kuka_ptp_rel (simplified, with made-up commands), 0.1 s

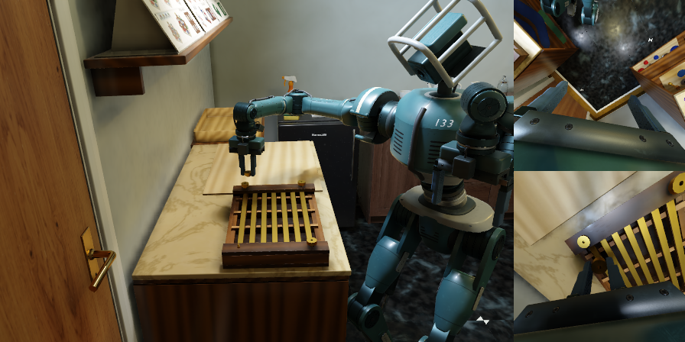R joints 71 85 -64 103 90 -97 -16, 387 -465 136, 0 0 -100, -55 84 0, 26. L joints 122 57 -94 102 -68 108 -132, 410 281 300, -1 0 -100, 0 100 0, 110. Torso joints 377. Base. Camera 1166 618 708, -55 -73 -39, -79 62 -4

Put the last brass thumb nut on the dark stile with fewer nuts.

R: PTP_REL {A1 0.69, A2 -4.28, A3 0.20, A4 -1.61, A5 -1.16, A6 -1.60, A7 -3.28}
R: GRIP(0.5)
